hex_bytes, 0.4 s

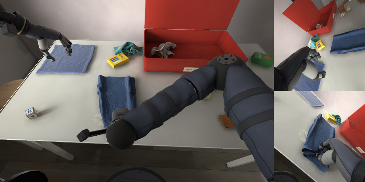R -67 513 217, 0 100 0, -13 0 99, 0, tips 18 46 121, 22 60 125, 4 54 124, -12 53 122, -28 55 110. L -318 338 452, 0 100 0, -77 0 -64, 50, tips 15 -15 124, 21 -79 125, 4 -79 125, -13 -80 122, -28 -82 109. Base. Head 6 52. Camera 531, 0 79 62, 100 0 0

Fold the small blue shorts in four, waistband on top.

7F980876B80E8087FEFFF8038107F98007E37FD8007F17FD8007F48008008008008008008008008008007BB800800800800800800800800800800800800800800800800800800800800
